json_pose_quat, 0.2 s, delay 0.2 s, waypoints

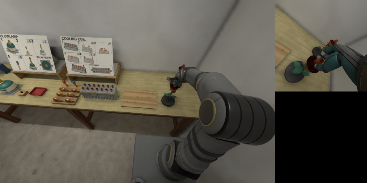R 491 -56 217, 0 0 -100, 97 -23 0, 14, tips 12 26 104, 19 53 105, 5 52 106. Camera 14 164 731, 61 5 -79, 8 -100 0
{"arm": {"position": [0.491, -0.056, 0.217], "rotation": [0.003, -0.783, -0.622, -0.001], "gripper": 0.014, "thumb": [0.012, 0.026, 0.104], "index": [0.019, 0.053, 0.105], "middle": [0.005, 0.052, 0.106]}}

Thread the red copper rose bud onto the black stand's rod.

{"arm": {"position": [0.492, -0.054, 0.217], "rotation": [-0.002, -0.947, -0.321, 0.001], "gripper": 0.001, "thumb": [0.014, 0.036, 0.102], "index": [0.018, 0.047, 0.104], "middle": [0.005, 0.046, 0.104]}}
